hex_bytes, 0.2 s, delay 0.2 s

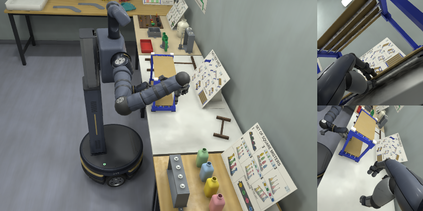R 169 884 1153, -1 100 0, 18 0 98, 59, tips 15 10 124, 24 84 125, 6 84 125, -10 40 66, -22 40 59. L 52 1187 1602, 88 47 8, -47 88 -4, 2, tips 16 -37 124, 25 -54 126, 6 -55 125, -10 -40 63, -21 -39 57. Base. Camera 1222, 5 63 77, 100 -8 0

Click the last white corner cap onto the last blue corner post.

8008008008008008006268008008008008008008008008008008008008008008008058037FB800800800FFF7F687182E8107B381A8057D281D8018017F2800800800800800800
